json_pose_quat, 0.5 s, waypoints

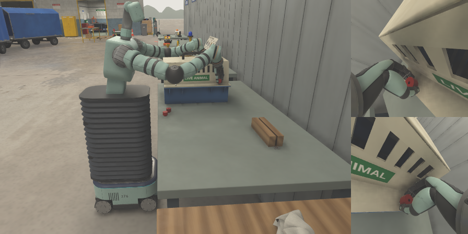R 627 -149 151, 3 -2 -100, 58 81 0, 21, tips 13 20 104, 18 53 105, 3 54 106. L 627 180 150, -2 2 -100, -94 34 3, 21, tips 13 -22 104, 18 -55 105, 3 -55 105. Base. Camera 284 -1614 507, 5 93 -37, 100 -6 -2
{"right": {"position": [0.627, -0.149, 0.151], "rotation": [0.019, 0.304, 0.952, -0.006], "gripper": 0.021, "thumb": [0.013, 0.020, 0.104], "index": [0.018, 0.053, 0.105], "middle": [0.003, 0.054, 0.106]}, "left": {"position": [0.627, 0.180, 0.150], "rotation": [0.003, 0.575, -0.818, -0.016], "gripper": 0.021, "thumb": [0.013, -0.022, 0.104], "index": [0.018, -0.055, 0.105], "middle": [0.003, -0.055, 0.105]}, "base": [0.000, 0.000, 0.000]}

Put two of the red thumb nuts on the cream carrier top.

{"right": {"position": [0.627, -0.149, 0.147], "rotation": [0.017, 0.423, 0.906, -0.009], "gripper": 0.006, "thumb": [0.014, 0.034, 0.101], "index": [0.017, 0.045, 0.102], "middle": [0.004, 0.047, 0.103]}, "left": {"position": [0.626, 0.181, 0.144], "rotation": [0.002, 0.497, -0.868, -0.017], "gripper": 0.006, "thumb": [0.013, -0.034, 0.101], "index": [0.017, -0.048, 0.103], "middle": [0.004, -0.049, 0.103]}, "base": [0.000, 0.001, 0.000]}
